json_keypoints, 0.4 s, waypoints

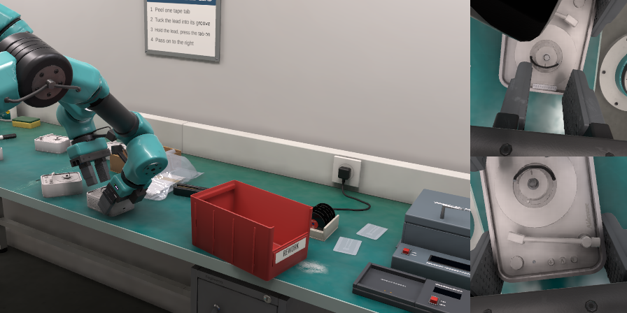R 696 70 781, -17 59 -79, 96 29 1, 84. L 669 140 825, 13 -43 -90, -96 -29 0, 31. Camera 202 -1135 1324, 56 77 -31, 82 -58 3
{"right": {"points": [717.1, -0.5, 875.4, 646.7, 55.1, 780.2, 746.1, 85.1, 780.9]}, "left": {"points": [654.3, 191.1, 932.9, 644.8, 132.4, 825.6, 693.8, 147.2, 825.4]}}

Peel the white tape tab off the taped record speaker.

{"right": {"points": [717.6, -1.5, 873.3, 652.5, 56.3, 778.8, 740.6, 82.9, 779.2]}, "left": {"points": [654.2, 186.2, 923.0, 644.3, 128.3, 815.2, 693.3, 143.1, 815.0]}}
